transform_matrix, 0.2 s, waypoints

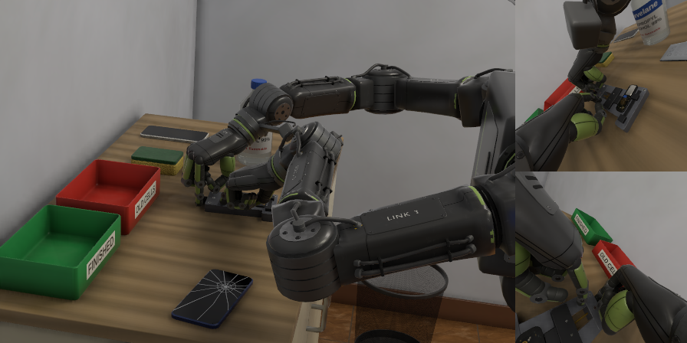R 571 -117 14, 17 17 -97, 74 63 24, 0, tips 21 44 80, 17 49 125, 6 43 74, -10 40 66, -22 39 59. L 472 -67 10, 13 -9 -99, -90 41 -15, 0, tips 33 -78 95, 29 -112 120, 5 -41 64, -10 -37 58, -22 -37 54. Camera 261 1212 617, 14 -92 -37, -98 -18 7
right matrix: -0.647 0.743 0.175 0.571 0.763 0.625 0.166 -0.117 0.014 0.241 -0.971 0.014; gripper: 0.000; thumb: 0.021 0.044 0.080; index: 0.017 0.049 0.125; middle: 0.006 0.043 0.074; ring: -0.010 0.040 0.066; little: -0.022 0.039 0.059
left matrix: -0.422 -0.898 0.129 0.472 -0.906 0.413 -0.088 -0.067 0.026 -0.154 -0.988 0.010; gripper: 0.000; thumb: 0.033 -0.078 0.095; index: 0.029 -0.112 0.120; middle: 0.005 -0.041 0.064; ring: -0.010 -0.037 0.058; little: -0.022 -0.037 0.054

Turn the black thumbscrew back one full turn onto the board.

right matrix: -0.658 0.731 0.182 0.575 0.753 0.636 0.167 -0.128 0.007 0.247 -0.969 0.024; index: 0.017 0.047 0.124; middle: 0.007 0.044 0.074
left matrix: -0.402 -0.914 0.057 0.468 -0.916 0.401 -0.027 -0.060 0.001 -0.063 -0.998 -0.010; thumb: 0.033 -0.079 0.095; index: 0.023 -0.078 0.126; ring: -0.010 -0.038 0.058; little: -0.022 -0.038 0.055
